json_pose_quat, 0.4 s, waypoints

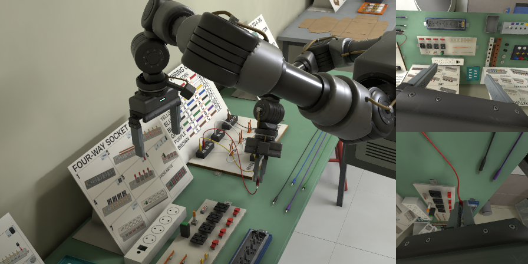R 432 75 102, -15 52 -84, -86 -48 -14, 7. L 450 471 429, 0 0 -100, 0 100 0, 110. Base. Camera -252 1170 998, 56 -67 -49, -78 -62 -5
{"right": {"position": [0.432, 0.075, 0.102], "rotation": [0.199, -0.837, 0.468, 0.203], "gripper": 0.007}, "left": {"position": [0.450, 0.471, 0.429], "rotation": [0.000, 0.000, -1.000, 0.000], "gripper": 0.110}, "base": [0.000, 0.000, 0.000]}

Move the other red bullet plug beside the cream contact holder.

{"right": {"position": [0.428, 0.077, 0.067], "rotation": [0.199, -0.777, 0.532, 0.270], "gripper": 0.000}, "left": {"position": [0.450, 0.470, 0.429]}}
